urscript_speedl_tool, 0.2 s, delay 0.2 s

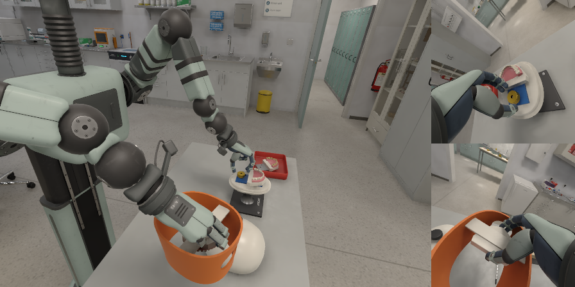R -3 347 299, 24 90 35, 82 0 -57, 54, tips 12 5 105, 21 73 105, 5 71 105, -8 37 47. L 109 457 667, -1 100 0, -98 0 -22, 37, tips 12 -14 104, 20 -64 105, 6 -64 105, -8 -34 55. Base. Camera 1448, 2 47 88, 100 -4 0

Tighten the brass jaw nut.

speedl(in_tool([0.000, 0.000, 0.000, 0.00, 0.00, 0.00]), a=5) # right
rq_move(132) # right
set_thumb([0.000, 0.000, 0.000]) # right
set_index([0.000, 0.000, 0.000]) # right
set_middle([0.000, 0.000, 0.000]) # right
set_ring([0.000, 0.000, 0.000]) # right
speedl(in_tool([0.003, 0.001, 0.000, -0.01, 0.00, -2.14]), a=5) # left
rq_move(136) # left
set_thumb([0.000, 0.000, 0.000]) # left
set_index([0.000, 0.000, 0.000]) # left
set_middle([0.000, 0.000, 0.000]) # left
set_ring([0.000, 0.000, 0.000]) # left
set_base([0.000, 0.000, 0.00])
